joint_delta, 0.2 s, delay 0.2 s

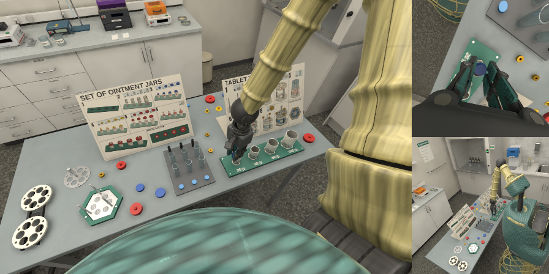R joints 142 20 1 139 -86 -16 -33, 475 -279 979, 0 0 -100, 96 28 0, 24. Torso joints 760. Base. Head -20 51. Camera 122 -26 1602, 59 -21 -78, -34 -94 0

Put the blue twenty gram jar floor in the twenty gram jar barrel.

R496502493496494504499477 B500500500
